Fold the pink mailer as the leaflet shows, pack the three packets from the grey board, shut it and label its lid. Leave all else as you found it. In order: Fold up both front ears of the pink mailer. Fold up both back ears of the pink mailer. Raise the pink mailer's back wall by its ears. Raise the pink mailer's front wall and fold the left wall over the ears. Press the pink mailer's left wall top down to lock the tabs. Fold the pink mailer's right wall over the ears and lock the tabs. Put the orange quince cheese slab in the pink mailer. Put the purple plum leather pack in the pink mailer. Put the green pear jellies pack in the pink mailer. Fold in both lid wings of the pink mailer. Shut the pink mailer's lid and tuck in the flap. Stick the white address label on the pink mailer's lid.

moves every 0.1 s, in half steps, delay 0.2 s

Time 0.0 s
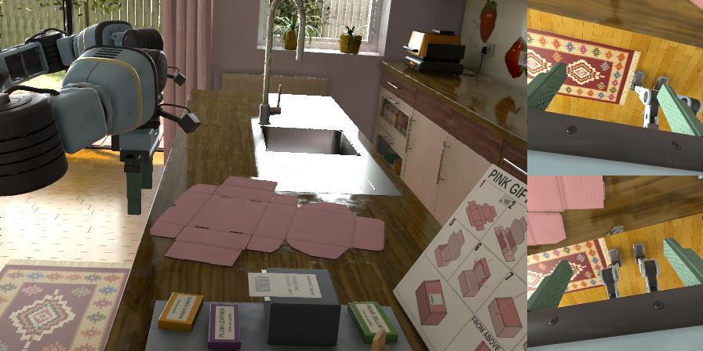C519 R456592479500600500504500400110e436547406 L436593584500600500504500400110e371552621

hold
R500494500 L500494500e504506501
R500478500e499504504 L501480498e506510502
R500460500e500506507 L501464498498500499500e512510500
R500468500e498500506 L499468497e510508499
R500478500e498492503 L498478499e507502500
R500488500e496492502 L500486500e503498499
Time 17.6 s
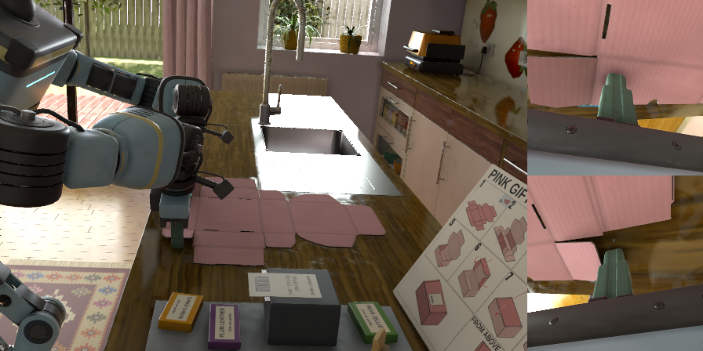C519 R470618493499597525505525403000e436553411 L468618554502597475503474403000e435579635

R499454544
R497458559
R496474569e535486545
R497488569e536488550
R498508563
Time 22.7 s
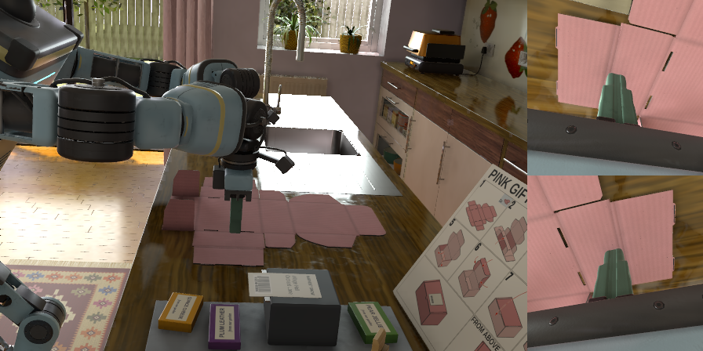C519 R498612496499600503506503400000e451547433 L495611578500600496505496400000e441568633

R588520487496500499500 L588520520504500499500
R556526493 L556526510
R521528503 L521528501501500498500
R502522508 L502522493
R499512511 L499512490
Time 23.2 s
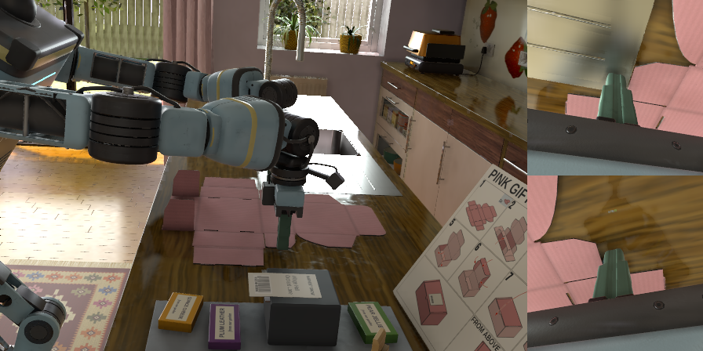C519 R518618493499600500506500400000e456552449 L515617583499600500505500400000e448565619

R500508515 L500508484e504496493
R499506519e504496514 L500508475
R499506519 L500508477
L501508487
hold
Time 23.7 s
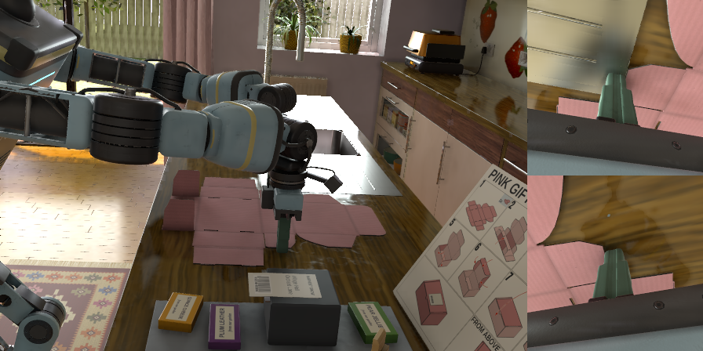C519 R518620495500600499506499400000e457553451 L515618581501600501505501400000e448566617

hold
R499490511 L501492489
R499474513 L501474487
R500452523 L500452477
R496446526506500498500 L499442471
R498476499518500499500 L499452482487500499500
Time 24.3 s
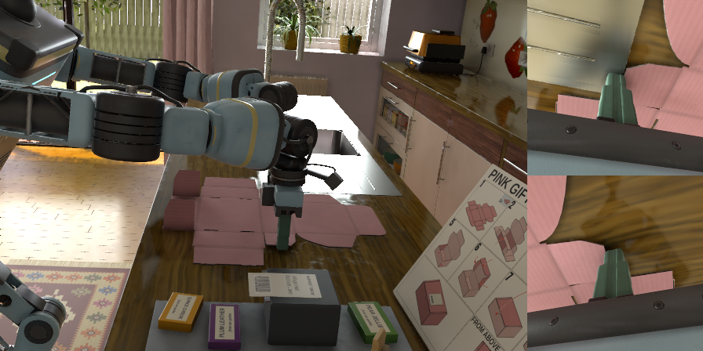C519 R518618496500600498505498400000e457551451 L515616580500600501505501400000e448564617

R501514465530500503500 L500472494479500499500
R503536466536500503500 L503490470475500498500
R500538492534498503500 L503500431473500499500
R499526502521500501500 L502510421475500500500
L503518431479500499500
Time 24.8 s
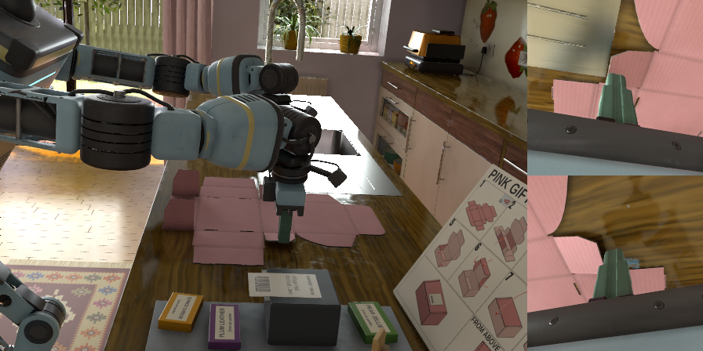C519 R518615493499599516505516401000e455553442 L515606575501599489505489401000e449562618

R501498502502500499500 L502536446487500499500
L501550458
L502550475e499516482
L499538490
L499520498
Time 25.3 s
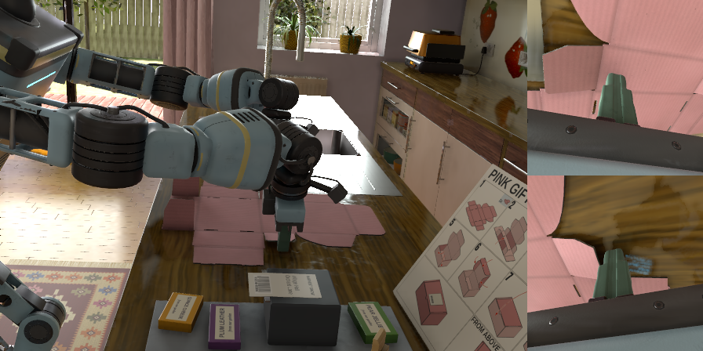C519 R518618493499597526505526404000e453557440 L516614558501597474505474403000e449568610

hold
hold
hold
hold
R495506514e503494505
R491508527
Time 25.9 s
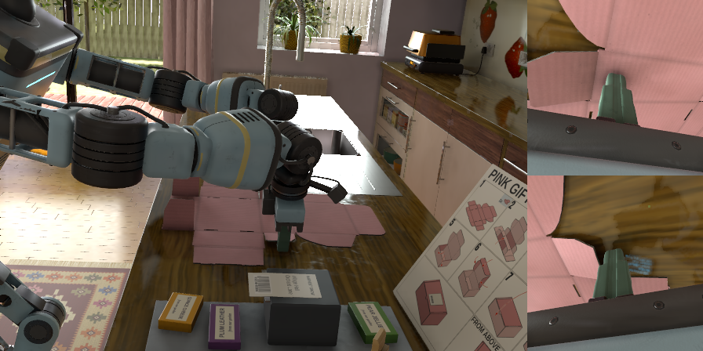C519 R518618493499597526505526404000e453557440 L516618557502597474505474403000e449569609

R492488533
R496464530
R497454544
R495460559
R494474572
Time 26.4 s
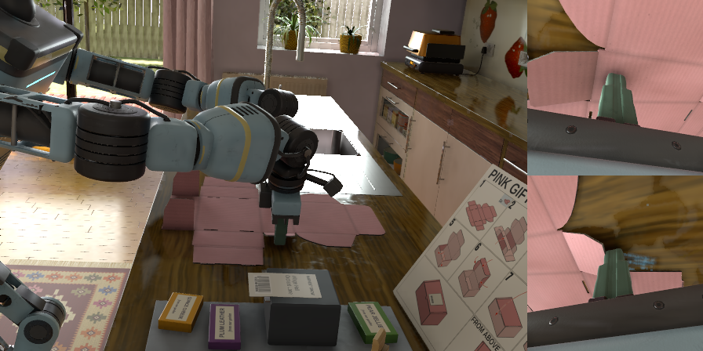C519 R517615498499597525505525403000e454554441 L516618557502597475505475403000e449569609

R497486569
R498506563
R498524554e509506543
R499536542
R499542529
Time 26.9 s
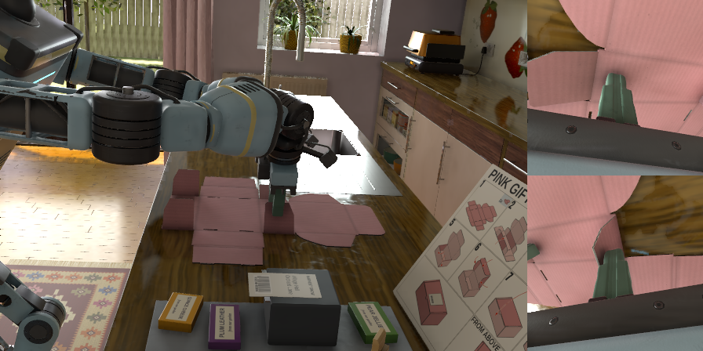C519 R516609515499597526505526403000e457552452 L516618557502597474505474403000e449569609

R500544516
R500538508 L499504502
R501522504 L493486522
L489466546
L494460572
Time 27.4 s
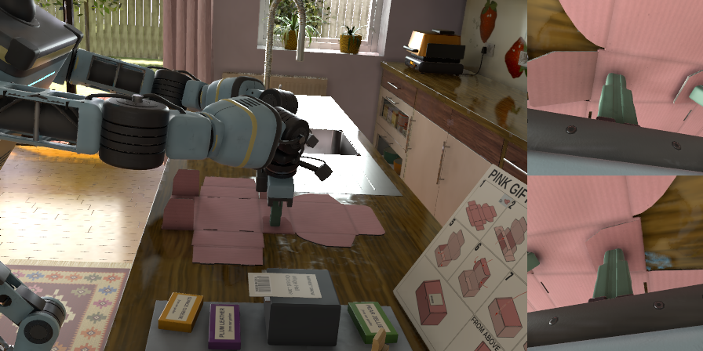C519 R515618522499597526505526404000e458556458 L516618557502597474505474403000e449569609

L498470585
L499484591
L498494587
L498514565e484500539
L502530539
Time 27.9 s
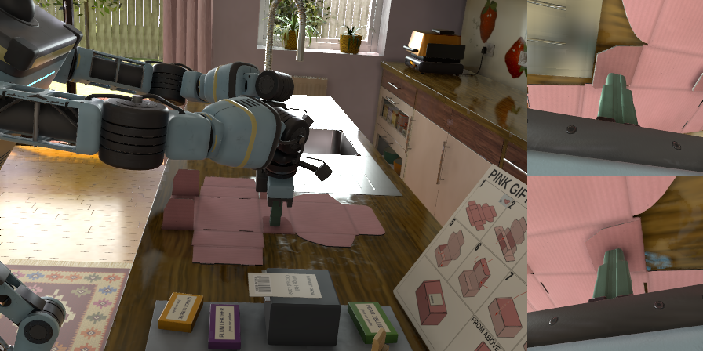C519 R515618522499597526505526404000e458556459 L514610575502597474505474403000e445568624

L503540512
L504538491
L502524475
L503506466
L504482468
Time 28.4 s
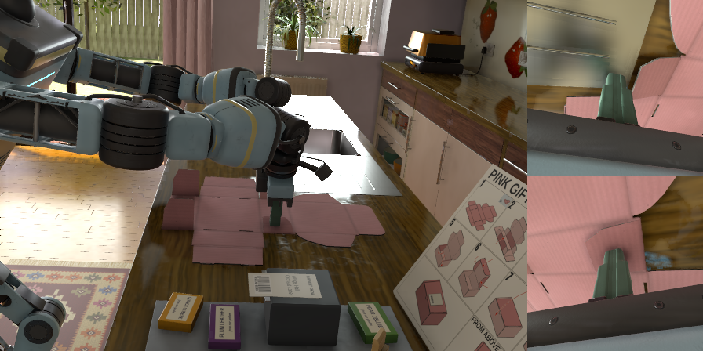C519 R515618522499597526505526403000e458556459 L513617584502597474505474403000e443570628

L503462470
L503454458
L504460443
L505476431
L505486433
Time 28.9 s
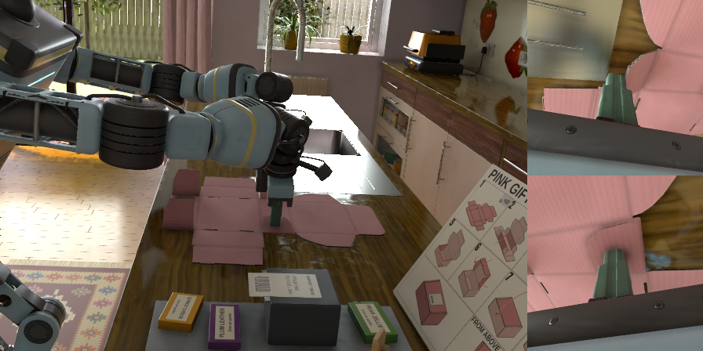C519 R515618522499597525505525403000e458556459 L514610576502597475505475403000e445568624

L505508439e512494460
L505524447
L503536458
L503542470
L503538481
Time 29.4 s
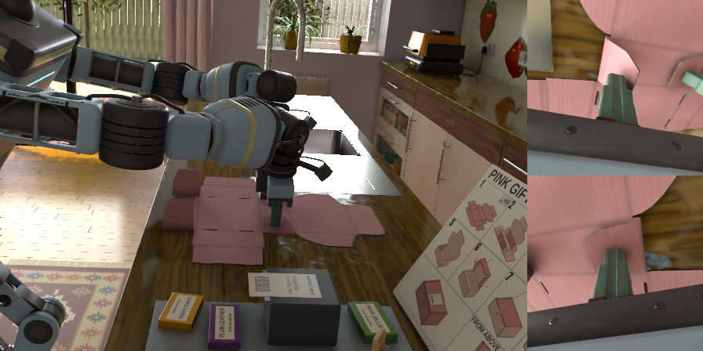C519 R515618522499597526505526404000e458556459 L515609559502597474504474403000e449566613

L502530491
L501518498
hold
hold
R501484489494500502500 L502476514506500500500
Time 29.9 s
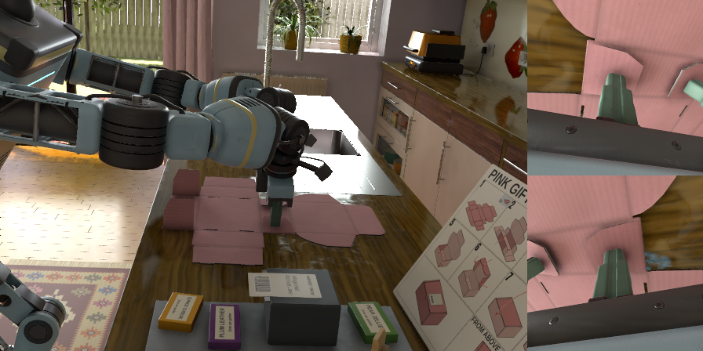C519 R515618522499597526505526404000e458556459 L515617554502597474504474403000e449569608

R503454472487500499500 L502450531513500501500
R507438447479500497500 L500442556521500501500
R502448429473500499500e500452485 L495454569527500501500
R502452446478500504500e499456498 L499460552527500499500
R500452477486500508530 L501466520522500496536
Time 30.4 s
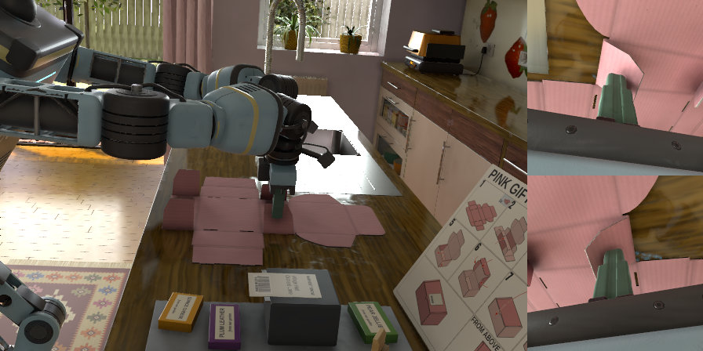C519 R516610516500599517506517402000e458551457 L515609561502599483505483402000e450564611

R492454502490500509500 L504470499519500493500
R485460512492500508500 L504476491519500493500
R479462522492500508500 L507482480517500493500
R477468523492500508500 L510494475517500493500
R484482517495498505500 L508500481511500495500
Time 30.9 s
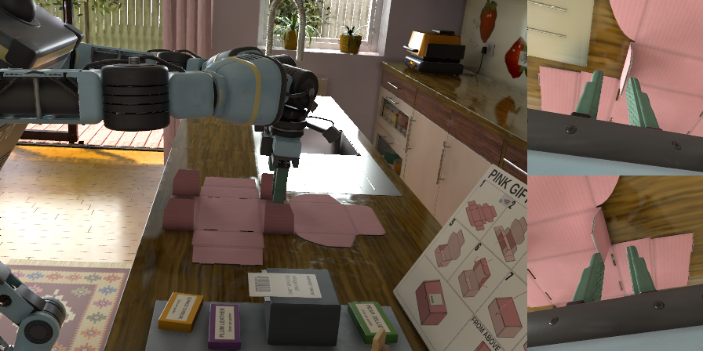C519 R515598510494600503505503400030e458542460 L515600566505600503505503400036e451557609

hold
hold
hold
R492504502500502506500 L499528496499500511492
R485510504499502513500 L500554494499500519500
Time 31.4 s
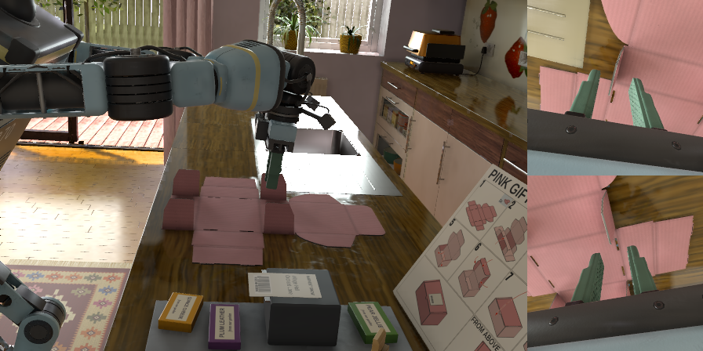C519 R511594514490599499506500400030e458540464 L517599563509599511505511401036e452555603

R483514505500500515500 L502550491499500519500
R484510502499500513500 L500528494500500515500
R488504503500500508500 L499510496
R494502502
hold
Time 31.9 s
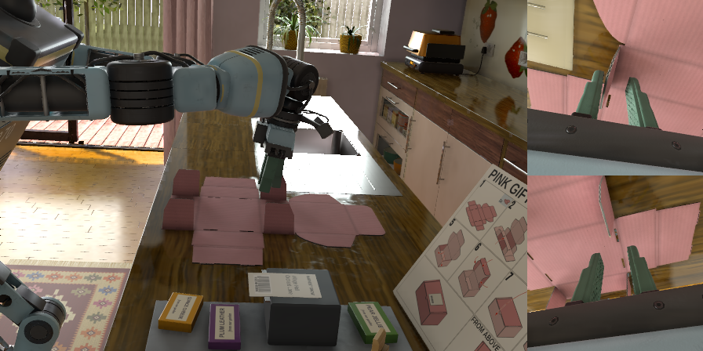C519 R508596514480598499505500400030e458542467 L517608561495599510504511401028e453558594

L500502500500500500472
hold
L500500500
hold
hold
hold
